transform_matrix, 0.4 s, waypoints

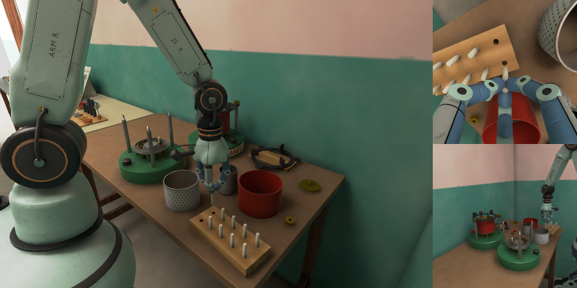R 224 -211 121, 0 0 -100, 94 34 0, 3, tips 0 -9 146, 8 5 146, -9 5 146. Base. Camera -246 -485 506, 79 44 -43, 48 -88 -2
matrix: -0.335 0.942 0.002 0.224 0.942 0.335 -0.003 -0.211 -0.004 0.000 -1.000 0.121; gripper: 0.003; thumb: 0.000 -0.009 0.146; index: 0.008 0.005 0.146; middle: -0.009 0.005 0.146
base: 0.000 0.000 0.000

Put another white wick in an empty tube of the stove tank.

matrix: -0.421 0.907 0.000 0.253 0.907 0.421 0.001 -0.158 0.001 0.001 -1.000 0.175; thumb: 0.000 0.005 0.138; index: -0.010 -0.006 0.133; middle: 0.010 -0.006 0.133
